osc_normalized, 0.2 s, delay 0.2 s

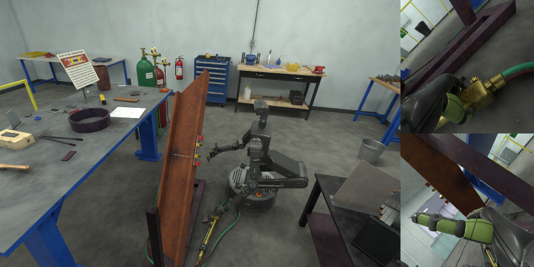R 414 44 457, -62 77 18, 79 59 18, 79, tips 115 6 68, 21 100 126, 4 100 126, -12 100 121, -33 99 105. L 258 387 51, 1 -1 -100, -100 7 -1, 22, tips 16 -23 124, 17 -77 126, 6 -44 67, -10 -40 60, -21 -39 54. Base. Camera 55 1682 1703, 26 -82 -50, -95 -32 3

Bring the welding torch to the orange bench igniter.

[0.000, 0.000, 0.000, 0.000, 0.000, 0.000, -0.64, 0.000, 0.000, 0.000, 0.000, 0.000, 0.000, 0.000, 0.000, 0.000, 0.000, 0.000, 0.000, 0.000, 0.000, 0.000, 0.004, 0.005, 0.061, -0.041, 0.000, 0.006, 0.84, 0.000, 0.000, 0.000, 0.000, 0.000, 0.000, 0.000, 0.000, 0.000, 0.000, 0.000, 0.000, 0.000, 0.000, 0.000, 0.000, 0.000, 0.000]
